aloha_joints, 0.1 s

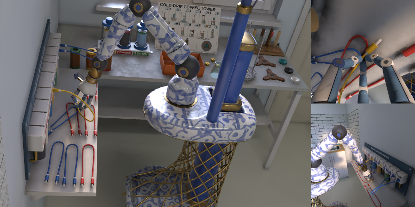R joints 29 44 18 118 6 3 144, 526 -66 20, 33 12 -94, -92 -20 -35, 9, tips 0 -11 145, 12 7 147, -10 6 147. Torso joints 562. Base. Camera 508 1519 1253, -17 -79 -59, -98 11 14
[0.513, 0.762, 0.313, 2.062, 0.098, 0.059, 2.505, 0.06, 0.000, -0.011, 0.145, 0.012, 0.007, 0.147, -0.010, 0.006, 0.147, 0.562, 0.000, 0.000, 0.000]

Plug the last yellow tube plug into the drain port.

[0.511, 0.766, 0.311, 2.058, 0.099, 0.060, 2.506, 0.01, 0.000, -0.010, 0.147, 0.007, 0.004, 0.147, -0.006, 0.003, 0.147, 0.562, 0.000, 0.000, 0.000]
